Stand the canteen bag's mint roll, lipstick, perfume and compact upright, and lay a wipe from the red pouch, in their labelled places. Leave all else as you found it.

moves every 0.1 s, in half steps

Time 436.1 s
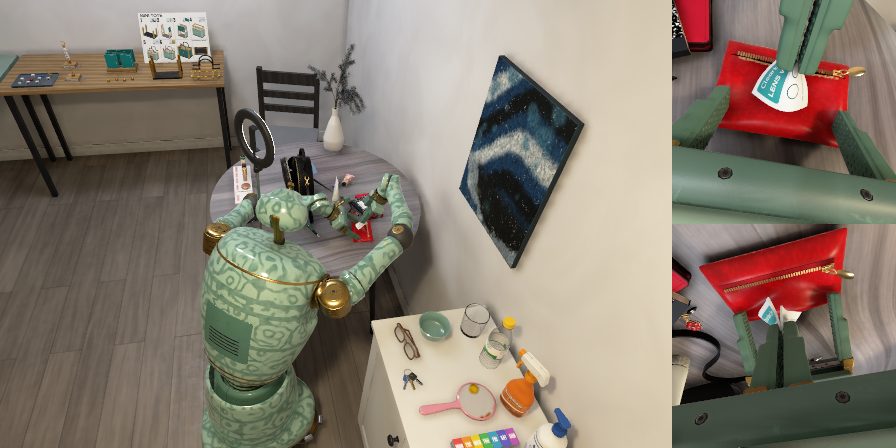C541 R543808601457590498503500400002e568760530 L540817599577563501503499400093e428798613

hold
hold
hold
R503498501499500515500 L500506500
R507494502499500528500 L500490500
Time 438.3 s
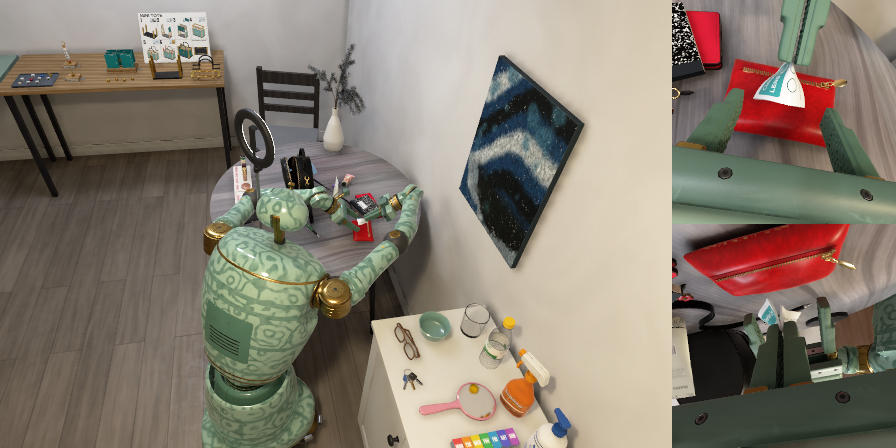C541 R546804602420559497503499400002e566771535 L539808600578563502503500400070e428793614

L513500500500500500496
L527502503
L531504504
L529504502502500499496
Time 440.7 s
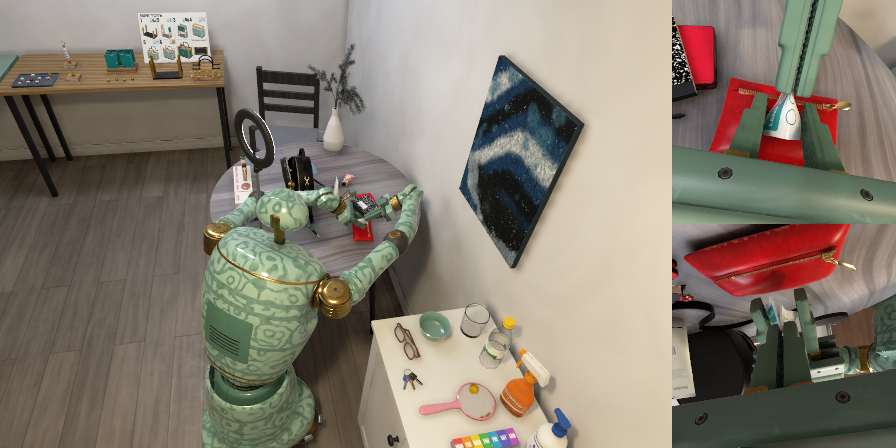C541 R546804602420559497503499400002e566771535 L546809600578562502503500400030e434794612

hold
L499498498500500500496
hold
L499498498500500500496
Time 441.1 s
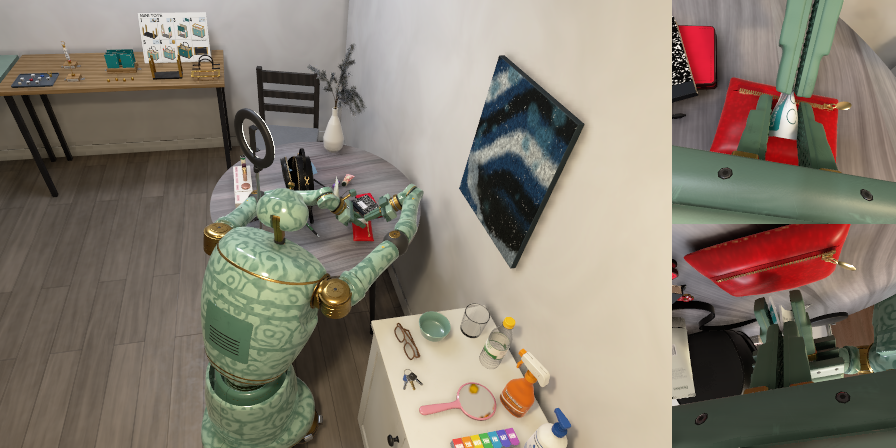C541 R546804602420559497503499400002e566771535 L546809600578563502503500400023e434794612

hold
L500498500502500499496
hold
L499498498500500500497
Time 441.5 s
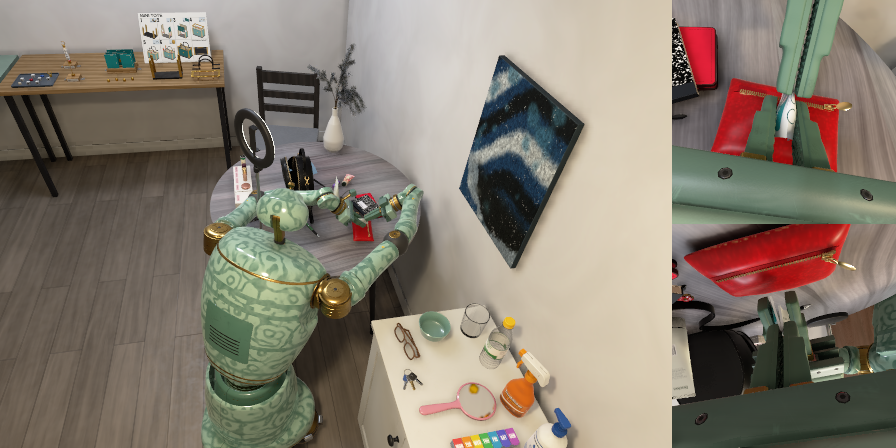C541 R546804602420559497503499400002e566771535 L546809601578562502503500400015e434793612

hold
hold
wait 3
R499498498500500500534
hold
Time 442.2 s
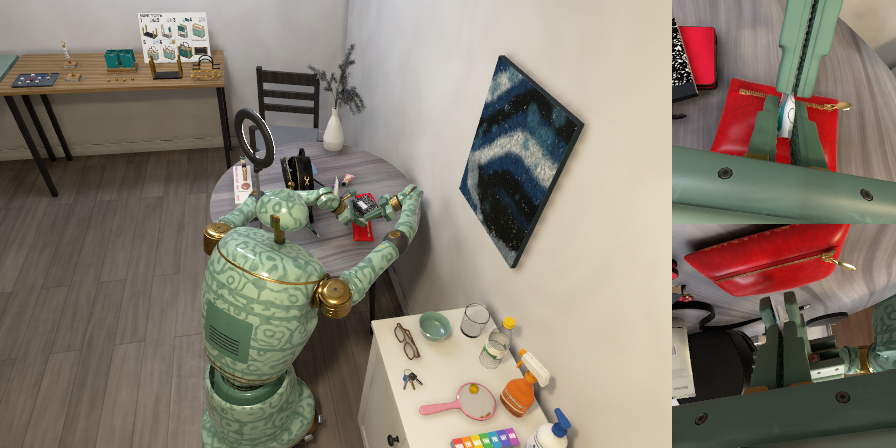C541 R546804602420559497503499400002e566771535 L546809600578563502503500400012e434793612

hold
hold
hold
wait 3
R504488499502500493500
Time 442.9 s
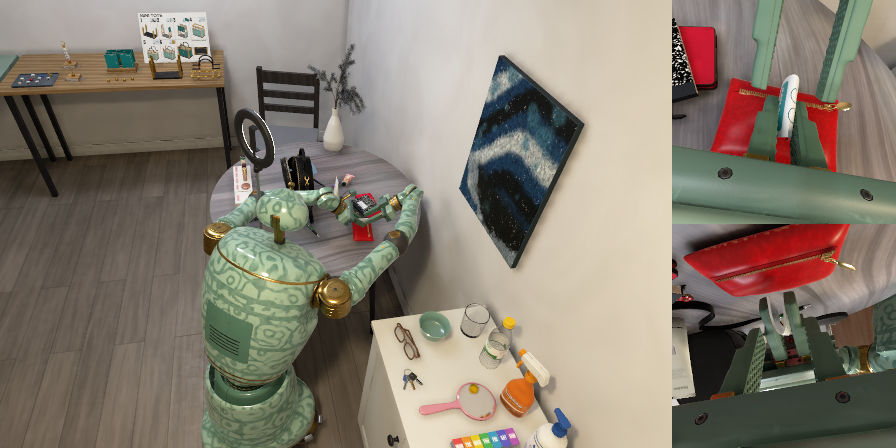C541 R546804602420559497503499400036e566771535 L546809600578563502503500400012e434793612

R513472500503500478500
R513472495503500467504 L478484497
R506490487502500465500 L441460496500498500500
R503506484502500465507 L416444497
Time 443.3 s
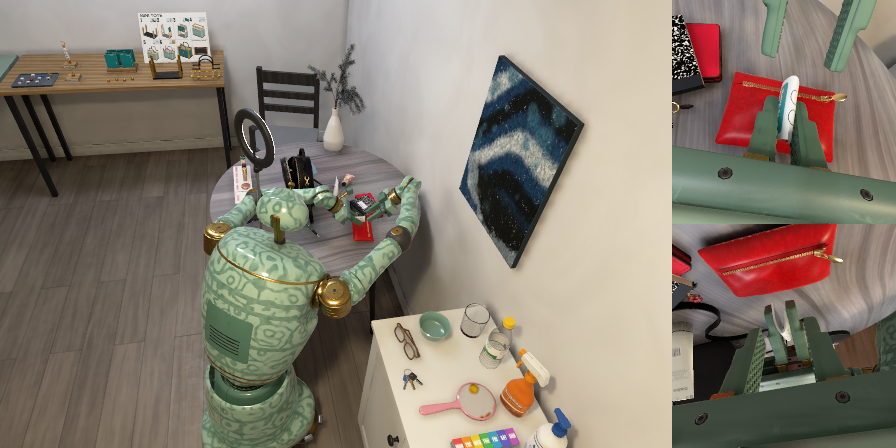C541 R549800601433575498503500400036e568764532 L540805600578562503504500400012e429792614

R502510482502500465500 L409438497500498500500
R504510482502500463506 L409438495
R505508483502500465500 L411438494499498503500
R505508483500500466504 L411438494499496503500
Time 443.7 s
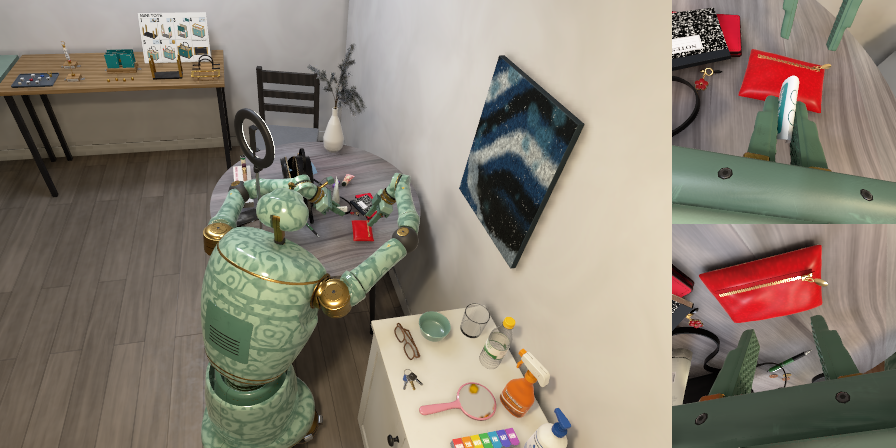C541 R550803597456590499504501400048e571757525 L521792600578563504505500400012e413785617

R507510483500500466500 L409438495
R504508482502500465504 L409440495
R504506482502500463500 L409442497498498501500
R505506483500500464504 L409448501
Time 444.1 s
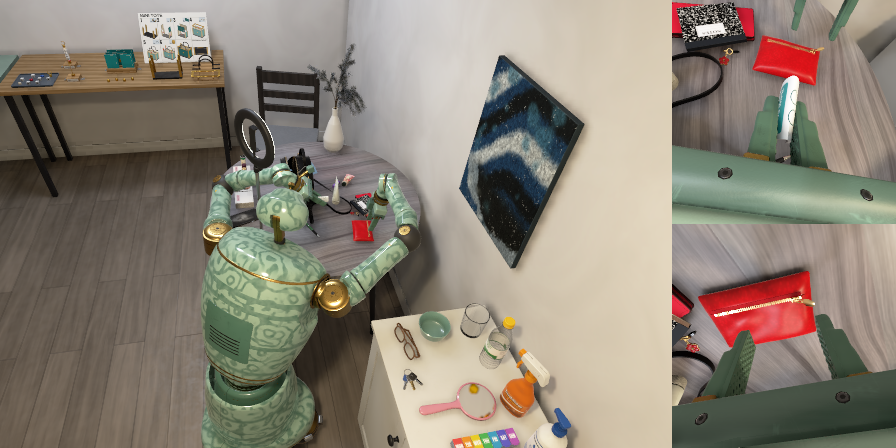C541 R551805594481598500504501400056e572752522 L501780599578563506507500400012e396778617

R505506483500500466500 L409458507501498502500
R503504486501500474500 L411470513501498502500
R502502493502500487500 L413480517
L411490524498498501500
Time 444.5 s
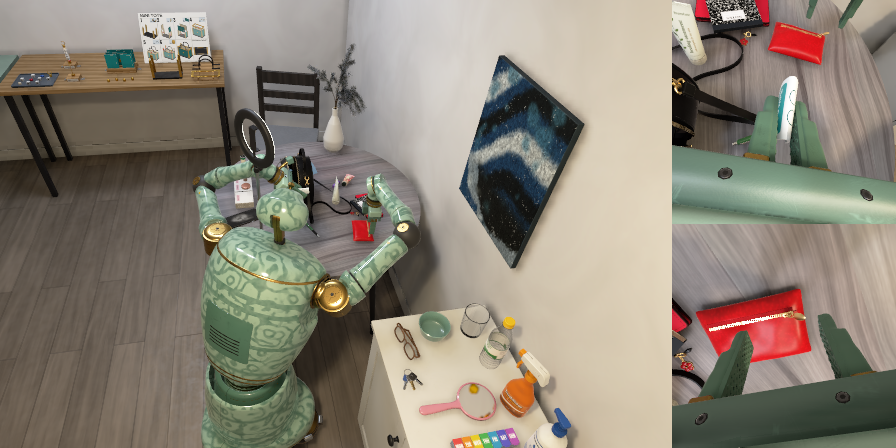C541 R552806591499600500504501400060e570748521 L484773601577563507509500400012e378777612

L411500530
L412510534501498502500
L412520540501498502500
L415530546
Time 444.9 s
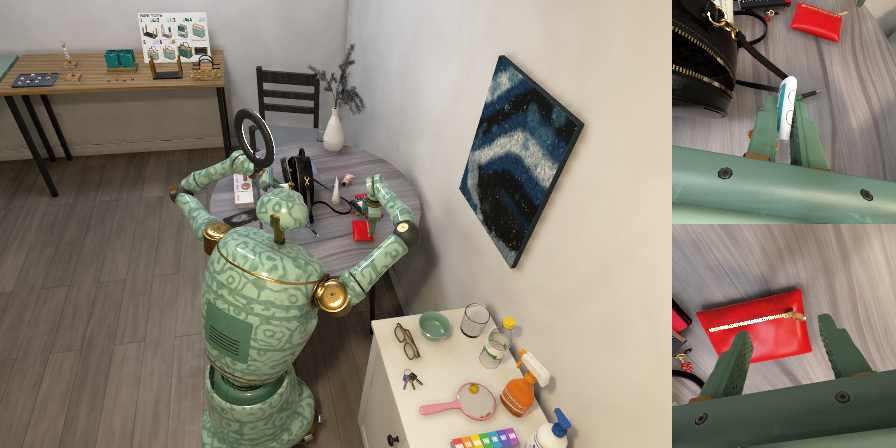C541 R552806591500600501504501400060e570748521 L462775610577563508511500401012e358779599

R499498498 L414536550499498503500
L414540550
L414542550500498500500
L414542550500496500500
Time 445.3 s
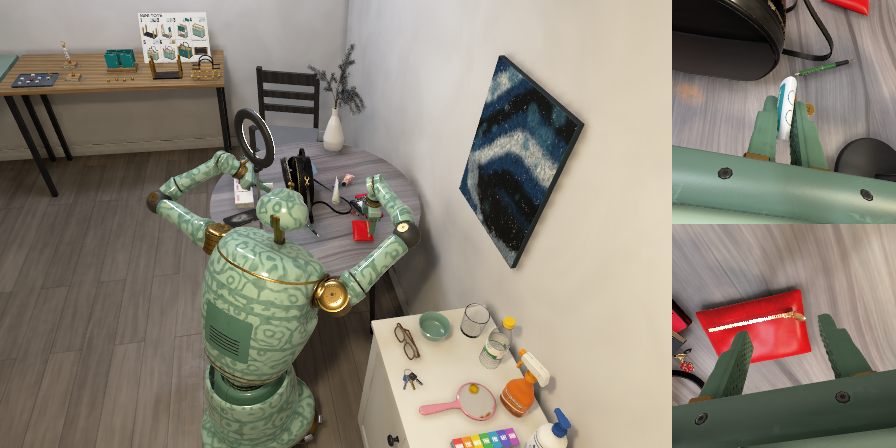C541 R552806591500600500504500400060e570748521 L444784622577563509512499401012e343774582

L417540552e470482447
L417540552501498502500e483488464
L415542552501498502500e488490472
L414542550501498502500e490496478
